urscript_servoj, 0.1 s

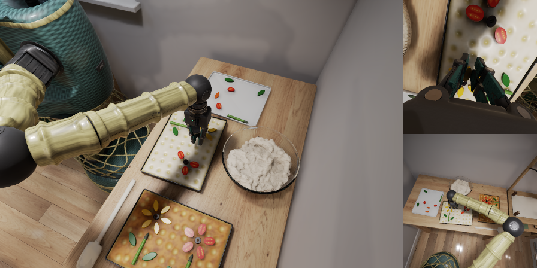R joints 120 47 56 111 -77 -78 -26, 693 -235 68, -1 -9 -100, -99 13 0, 16. Torso joints 566. Camera 836 -698 802, -15 54 -83, 98 22 -4
servoj([2.1003, 0.8117, 0.9796, 1.9409, -1.3419, -1.3576, -0.4514])
rq_move(219)
set_torso([0.566])

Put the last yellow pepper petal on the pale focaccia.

servoj([2.0922, 0.8095, 0.9721, 1.9414, -1.3502, -1.3456, -0.4485])
rq_move(223)
